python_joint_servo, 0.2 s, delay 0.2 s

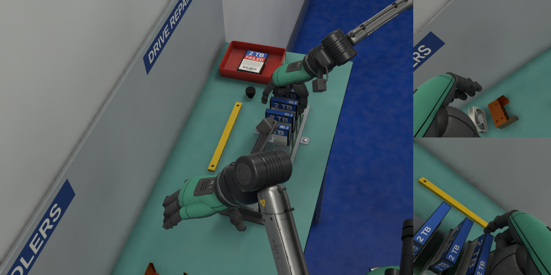R joints -45 107 51 128 61 -60 65, 490 -244 101, 4 1 -100, 100 -2 4, 51, tips 17 6 124, 15 99 125, 6 44 65, -10 42 58, -22 41 52. L joints 92 53 -51 110 68 -99 46, 523 212 273, 0 0 -100, -100 0 0, 96, tips 15 12 123, 21 -106 124, 4 -106 125, -13 -107 122, -28 -104 102. Torso joints 222. Camera 304 638 1044, 27 -59 -76, -94 -32 -9
right.servo_j([-0.778, 1.874, 0.893, 2.232, 1.065, -1.041, 1.133])
right.gripper.move(0.051)
right.move_thumb(0.017, 0.006, 0.124)
right.move_index(0.015, 0.099, 0.125)
right.move_middle(0.006, 0.044, 0.065)
right.move_ring(-0.010, 0.042, 0.058)
right.move_little(-0.022, 0.041, 0.052)
left.servo_j([1.614, 0.930, -0.898, 1.912, 1.179, -1.733, 0.801])
left.gripper.move(0.096)
left.move_thumb(0.015, 0.012, 0.123)
left.move_index(0.021, -0.106, 0.124)
left.move_middle(0.004, -0.106, 0.125)
left.move_ring(-0.013, -0.107, 0.122)
left.move_little(-0.028, -0.104, 0.102)
torso.move(0.222)

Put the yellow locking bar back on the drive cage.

right.servo_j([-0.780, 1.878, 0.892, 2.228, 1.065, -1.038, 1.133])
right.gripper.move(0.057)
right.move_thumb(0.015, -0.003, 0.125)
right.move_index(0.015, 0.096, 0.125)
right.move_middle(0.006, 0.044, 0.073)
right.move_ring(-0.010, 0.041, 0.064)
right.move_little(-0.022, 0.040, 0.058)
